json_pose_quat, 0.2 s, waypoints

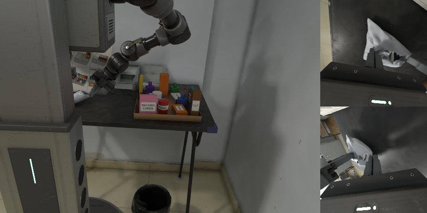R 387 -16 771, -5 64 -76, 5 -76 -64, 2. L 378 106 778, -1 -1 -100, 7 -100 0, 2. Base. Camera -674 -302 1193, 91 -5 -41, -2 -100 6
{"right": {"position": [0.387, -0.016, 0.771], "rotation": [0.343, -0.939, -0.033, 0.012], "gripper": 0.002}, "left": {"position": [0.378, 0.106, 0.778], "rotation": [0.002, 0.999, 0.035, -0.003], "gripper": 0.002}, "base": [0.000, 0.000, 0.000]}

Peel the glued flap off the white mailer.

{"right": {"position": [0.387, -0.019, 0.770], "rotation": [0.338, -0.941, -0.035, 0.012], "gripper": 0.029}, "left": {"position": [0.378, 0.108, 0.778], "rotation": [0.002, 0.999, 0.036, -0.004], "gripper": 0.000}}
